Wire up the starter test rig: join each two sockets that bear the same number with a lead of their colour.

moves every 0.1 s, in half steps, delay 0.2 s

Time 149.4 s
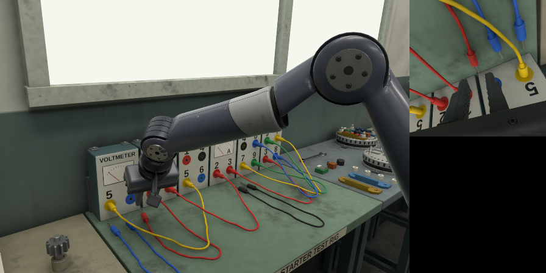C516 R468594422474584548411499454024e555507367

R508524490500506500500
R503538497500506500500
R500544508500506500500
R496540516500506500500
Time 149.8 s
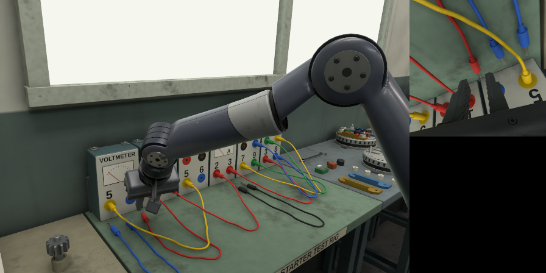C516 R469598420476584549410500457024e554507366

R494530516
R497518511
R500508506
hold
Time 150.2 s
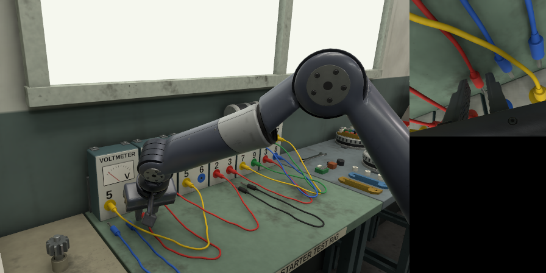C516 R467606423478584550408500460024e549512369

hold
R504498499500500500476
hold
R502498500
hold
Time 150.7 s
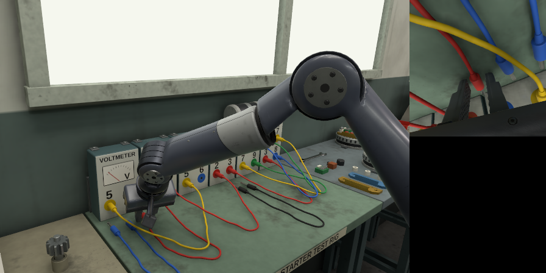C516 R467607424478584550409500460023e549513369

hold
hold
R502480500
R504460501500498500500
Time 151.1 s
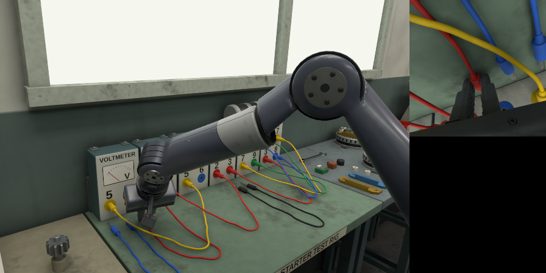C516 R467607424478584550409500460012e549513369

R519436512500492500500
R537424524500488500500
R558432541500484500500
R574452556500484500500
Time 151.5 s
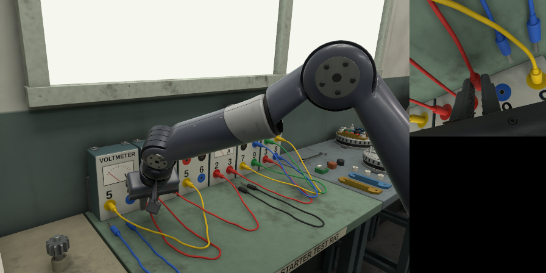C516 R470597426476584549410500456012e553509369

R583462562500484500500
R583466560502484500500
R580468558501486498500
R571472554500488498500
